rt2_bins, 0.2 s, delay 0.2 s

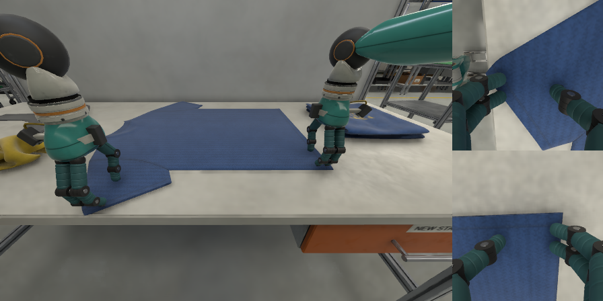R 560 -244 825, 0 -2 -100, -100 -1 0, 50, tips 0 -34 146, 12 33 147, -12 33 147. L 437 246 824, 0 0 -100, 100 -1 0, 49, tips 0 34 145, 12 -32 146, -12 -32 146. Base. Head 0 32. Camera 198 0 1060, 85 0 -53, 0 -100 0

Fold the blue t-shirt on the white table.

0 128 128 125 128 128 128 154 128 128 128 128 128 128 128 128 128 128 128 126 128 128 128 154 128 128 128 128 128 128 128 128 128 128 128 128 128 128
